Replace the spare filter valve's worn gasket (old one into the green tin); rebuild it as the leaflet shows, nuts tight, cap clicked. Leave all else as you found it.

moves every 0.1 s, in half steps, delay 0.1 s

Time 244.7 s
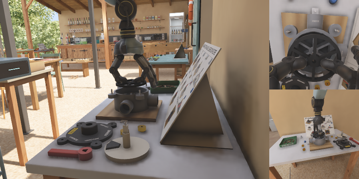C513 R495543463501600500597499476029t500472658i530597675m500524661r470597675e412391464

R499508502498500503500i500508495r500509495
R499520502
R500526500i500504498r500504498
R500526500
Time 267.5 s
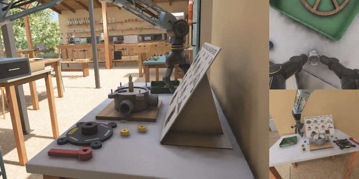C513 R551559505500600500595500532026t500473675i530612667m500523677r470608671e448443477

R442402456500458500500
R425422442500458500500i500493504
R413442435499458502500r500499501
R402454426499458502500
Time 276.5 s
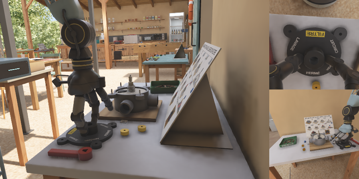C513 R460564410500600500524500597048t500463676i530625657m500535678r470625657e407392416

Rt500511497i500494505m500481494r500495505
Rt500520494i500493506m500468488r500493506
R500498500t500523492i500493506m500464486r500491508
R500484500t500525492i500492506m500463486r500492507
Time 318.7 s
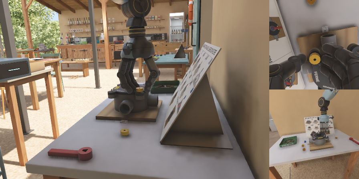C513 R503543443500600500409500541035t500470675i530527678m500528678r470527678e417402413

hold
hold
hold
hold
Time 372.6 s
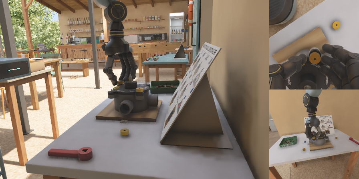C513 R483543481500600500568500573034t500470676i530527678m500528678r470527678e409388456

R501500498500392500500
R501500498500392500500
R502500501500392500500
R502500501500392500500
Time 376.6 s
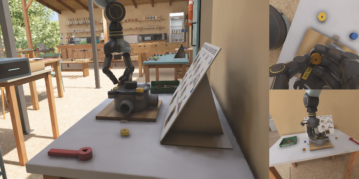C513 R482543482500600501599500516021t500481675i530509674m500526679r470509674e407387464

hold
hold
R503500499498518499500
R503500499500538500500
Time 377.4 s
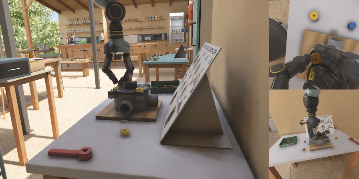C513 R482543482500600500599500486022t500481675i530509674m500526679r470509674e406387468

R503500502500530500500
hold
R503500502500502500500
hold
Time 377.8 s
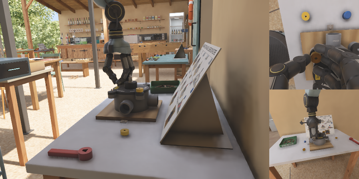C513 R482543481500600500593500464021t500481675i530508674m500526679r470508674e405387471

hold
R500500500
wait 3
R500500500500500500500
hold
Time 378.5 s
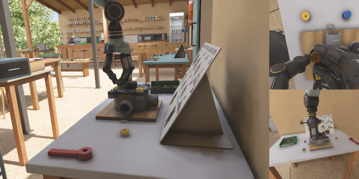C513 R482543481500600500593500464021t500482675i530508674m500526679r470508674e405387471

hold
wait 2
R503500502500498500500t500508497m500489497
R504500505500496500500t500499500m500499500
R506500506500498500500i500501500m500501500r500501500
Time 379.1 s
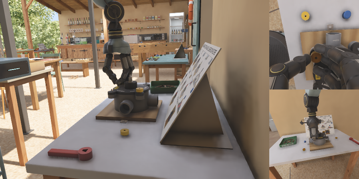C513 R482543481501600500593499465022t500481675i530508674m500526679r470508674e405387471

hold
R502500501t500501499i500502500m500501500r500502500
R500494500t500500499i500502500m500501500r500502500
R501468503501494503500t500497500i500506501m500505500r500506501
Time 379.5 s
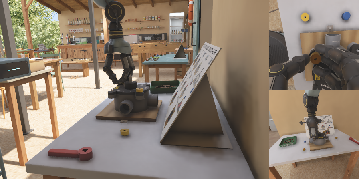C513 R482543482501600500594499465026t500478675i530509674m500527679r470509674e405387471

R501446514499484502500t500491500i500514502m500507499r500514502
R500446547500472500500i500515503m500505499r500515503
R499472583500462500500i500513502m500501499r500513502
R503508604500456500500i500507502m500498500r500507502
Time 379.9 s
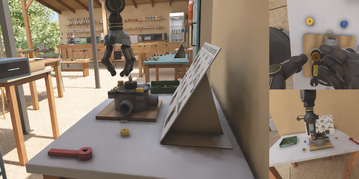C513 R482534488500600500597500477038t500471675i530522677m500533679r470522677e401384470

R503542602500456500500i500504501r500504501
R502574580500456500500m500497500
R501594557500456500500m500497499
R501596531500462500500i500501500
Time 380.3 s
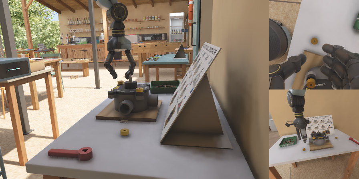C513 R483543506500600500600500508038t500469675i530528678m500530678r470528678e406389477

R500580516501470498500r500501500
R500548504501482498500
R498518499
hold
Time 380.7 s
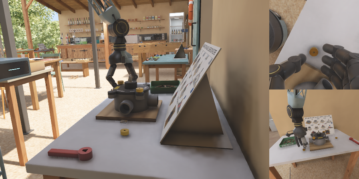C513 R484557510500600500596500527036t500469675i530528678m500529678r470528678e416398480

hold
hold
R498518499
R496534500
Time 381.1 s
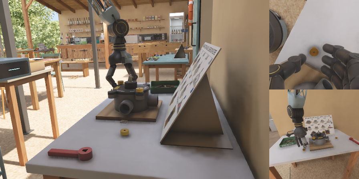C513 R483557509500600500596500526036t500469675i530528678m500529678r470529678e416398480

R496544500
R497536501
R498528499
R500520500
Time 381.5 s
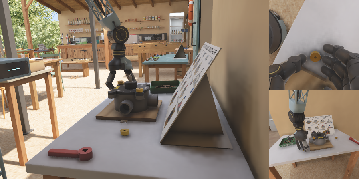C513 R483565509500600500596500526036t500469675i530528678m500529678r470529678e420402481

R500510500
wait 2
Rt500501500i500499500r500499500
Rt500504500i500495500m500496500r500495500
Rt500508500i500492500m500492500r500492500
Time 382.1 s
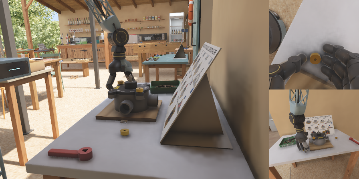C513 R483567509500600500596500526036t500470675i530528678m500529678r470528678e421403482

Rt500510500i500490500m500490500r500490500
Rt500502500i500499500m500499500r500499500
Rt500504498i500499499m500499499r500499499
R500498500t500506498i500499499m500497499r500499499
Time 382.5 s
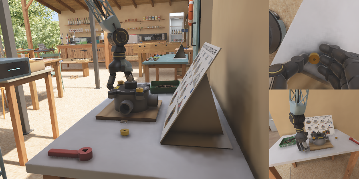C513 R483567509500600500596500526025t500475676i530521678m500524678r470521678e421403482

R500486500500496500500m500496499
R501470498500488500500m500495499r500498500
R503452495500462500500i500498500m500493498r500498500
R505444491500438500500t500504499
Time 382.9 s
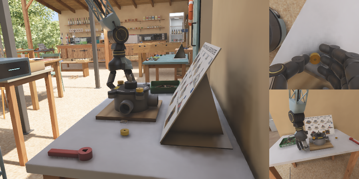C513 R483563509500600500595500532023t500478675i530519677m500525678r470519677e420402481

R510440487500424500500i500498500
R515442483500420500500r500499500
R520448477499420502500t500505499m500492498r500499500
R526452471499420502500
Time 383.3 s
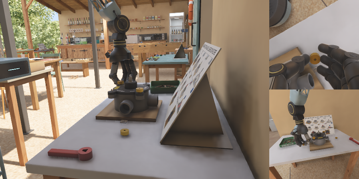C513 R485552507501600500565499576023t500478675i530517677m500524678r470518677e417396470

R530456469500422500500r500499500
R532460466500422500500i500499500
R532464461500422500500
R535468460500420500500
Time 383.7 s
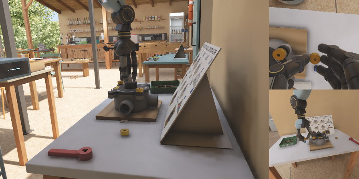C513 R491543500500600500515500599023t500478675i530517677m500524678r470517677e418395458

R535470460500420500500
R535470460498422499500
R536472459498422499500
R538472460500422500500
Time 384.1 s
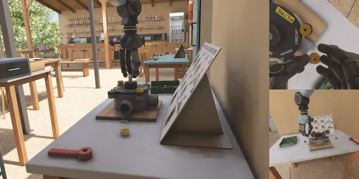C513 R498537492501600500461500592023t500478675i530516677m500524678r470517677e419396445

R538474460500420500500e511516451
R538472460500420500500e510516452
R535474460498420499500e511518451
R536480459498424499500
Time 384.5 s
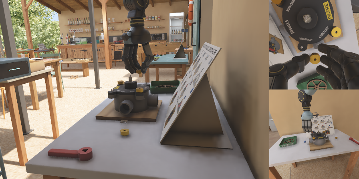C513 R505531484500600500418500557023t500478675i530516677m500524678r470517677e421399435

R533496464500432500500
R525508473500446500500
R515512483500468500500
hold
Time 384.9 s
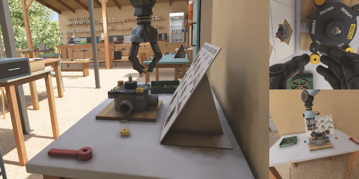C513 R512531477500600500401500516023t500478675i530516677m500524678r470517677e424405425

hold
hold
R500500500
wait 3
R499500502
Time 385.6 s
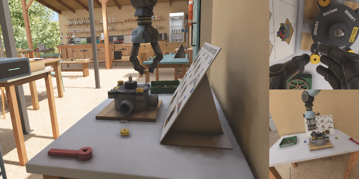C513 R512531477500600500401500514023t500478675i530516677m500524678r470517677e425406424

hold
R500500500m500491498r500499500
hold
hold
R499512502
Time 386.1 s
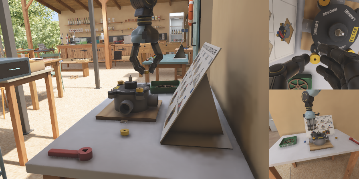C513 R512531477500600500401500514023t500478675i530516677m500524679r470516677e425406424

R497524501
R497532501
R498530499
R500524500
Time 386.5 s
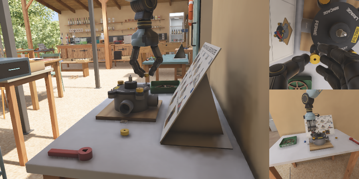C513 R512535477500600500401500514023t500478675i530516677m500524679r470516677e427407424

R500518500
hold
hold
hold
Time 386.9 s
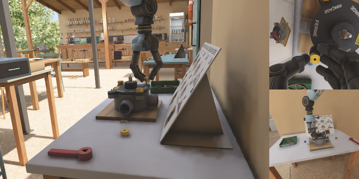C513 R512539477500600500401500514023t500478675i530516677m500524679r470516677e428409425

R500502500
hold
R500506500
R500506500
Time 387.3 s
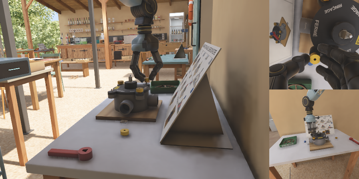C513 R512540477500600500401500514023t500478675i530516677m500524679r470516677e428409425

R498508499
R500508500
R499508502
R499508502
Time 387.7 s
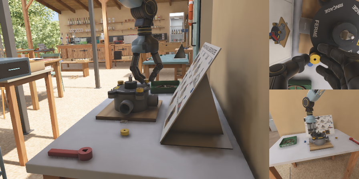C513 R512541477500600500401500514023t500478675i530516677m500524679r470516677e429410425

R499508502
R500498500
hold
hold
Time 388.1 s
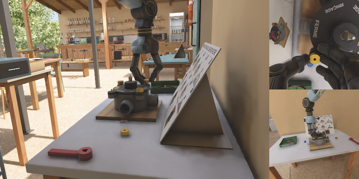C513 R512541477500600500401500514023t500478676i530516677m500524679r470516677e429410425

R499500502
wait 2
R500500500500540500500t500508498i500498500m500490497r500499500
R501500498500580500500t500512496i500496499m500488496r500497499
R501500498500602500500
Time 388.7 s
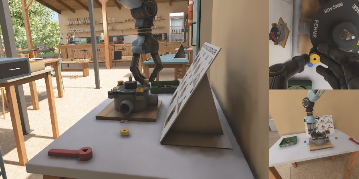C513 R512542477500600500403500523023t500478676i530516677m500523678r470516677e429409426

R499500497500604500500i500497499m500487496r500497499
R499500497500604500500
R498498499500604500500m500486496
R498500499500604500500r500499500
